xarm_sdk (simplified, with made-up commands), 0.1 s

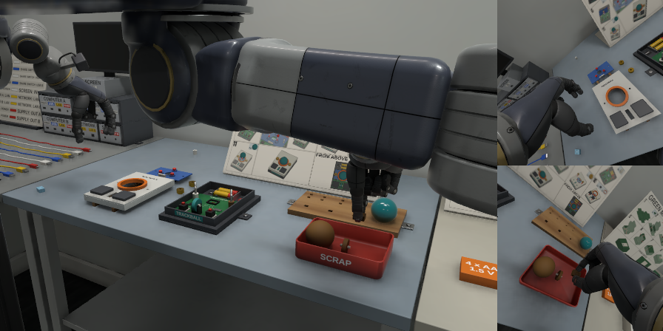R 373 -336 91, 0 0 -100, 100 0 0, 2, tips 15 34 124, 16 58 125, 7 45 63, -10 43 56, -22 42 51. L 368 284 152, 0 0 -100, -100 0 0, 69, tips 15 -5 124, 24 -88 126, 6 -89 126, -10 -40 66, -21 -39 60. Base. Camera -270 -466 382, 83 45 -32, 47 -88 0
right.set_servo_cartesian([373.1, -335.9, 91.0, 180.0, -0.2, 89.9])
right.set_gripper_position(22)
right.move_thumb(15.2, 33.9, 124.1)
right.move_index(16.1, 57.9, 125.3)
right.move_middle(6.8, 44.8, 62.8)
right.move_ring(-10.2, 43.4, 55.6)
right.move_little(-21.9, 41.9, 50.8)
left.set_servo_cartesian([367.6, 283.9, 152.4, 180.0, -0.2, -89.9])
left.set_gripper_position(609)
left.move_thumb(15.3, -4.6, 124.5)
left.move_index(23.9, -88.2, 125.5)
left.move_middle(6.3, -88.6, 125.5)
left.move_ring(-9.7, -40.5, 65.9)
left.move_little(-21.0, -38.8, 59.6)
base.move(0.0, 0.0, 0.0)

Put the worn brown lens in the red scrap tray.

right.set_servo_cartesian([372.7, -343.3, 75.4, 180.0, 0.1, 89.9])
right.set_gripper_position(0)
right.move_thumb(16.1, 44.6, 120.3)
right.move_index(17.7, 47.5, 121.7)
right.move_middle(6.8, 44.8, 62.6)
right.move_ring(-10.3, 43.7, 55.4)
right.move_little(-21.3, 41.2, 50.9)
left.set_servo_cartesian([367.9, 284.0, 152.3, 180.0, -0.2, -89.9])
left.set_gripper_position(610)
left.move_thumb(15.4, -4.9, 124.5)
left.move_index(23.9, -88.3, 125.5)
left.move_middle(6.3, -88.2, 125.5)
left.move_ring(-9.7, -40.6, 65.2)
left.move_little(-20.8, -38.7, 59.6)
base.move(-0.2, 0.0, 0.0)
